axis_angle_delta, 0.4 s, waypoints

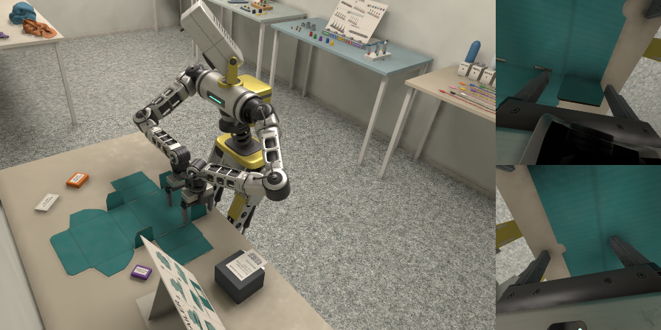R 326 84 16, -2 0 -100, 100 -2 -2, 109. L 339 208 31, 0 0 -100, -100 1 0, 100. Base. Camera 924 1092 1030, -55 -59 -58, -76 64 7

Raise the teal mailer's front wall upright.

right position: 0.0 -0.1 -1.1; rotation: 0.00 1.00 0.09 2.2; gripper: 11.0
left position: 2.4 0.1 2.8; rotation: 0.63 0.33 0.71 1.0
base: 0.0 0.0 0.0
